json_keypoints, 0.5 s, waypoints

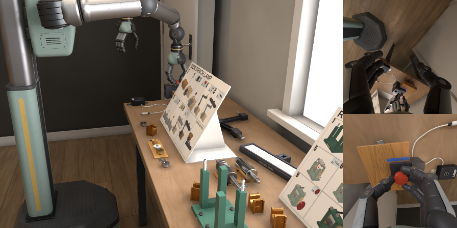R 609 -3 131, 0 1 -100, -100 1 0, 26, tips 0 -20 144, 23 11 145, 0 24 147, -23 12 144. L 405 273 260, -1 0 -100, 86 51 -1, 75, tips 0 48 145, 23 -45 147, 0 -45 147, -23 -45 147. Base. Camera 181 -1601 557, 23 91 -35, 97 -24 0
{"right": {"points": [609.3, -3.4, 251.5, 631.9, -3.1, 131.4, 586.0, -2.5, 131.6], "thumb": [0.0, -19.6, 144.1], "index": [23.0, 10.9, 144.7], "middle": [0.0, 24.0, 147.4], "ring": [-23.0, 11.5, 144.5]}, "left": {"points": [405.7, 273.1, 380.1, 446.0, 297.4, 259.8, 363.9, 248.9, 260.3], "thumb": [0.0, 47.6, 145.3], "index": [23.0, -45.4, 146.9], "middle": [0.0, -45.4, 146.9], "ring": [-23.0, -45.4, 146.9]}, "base": [0.0, 0.0, 0.000]}

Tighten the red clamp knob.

{"right": {"points": [609.0, -6.1, 251.3, 615.1, -19.7, 131.2, 603.0, 8.9, 131.4], "thumb": [0.0, -9.6, 141.3], "index": [23.0, 10.8, 144.7], "middle": [0.0, 9.6, 143.3], "ring": [-23.0, 11.4, 144.5]}, "left": {"points": [406.0, 272.8, 379.7, 446.6, 297.4, 259.4, 363.7, 248.4, 260.0], "thumb": [0.0, 48.1, 145.3], "index": [23.0, -45.8, 146.9], "middle": [0.0, -46.7, 146.9], "ring": [-23.0, -45.8, 146.9]}, "base": [0.0, 0.1, 0.000]}
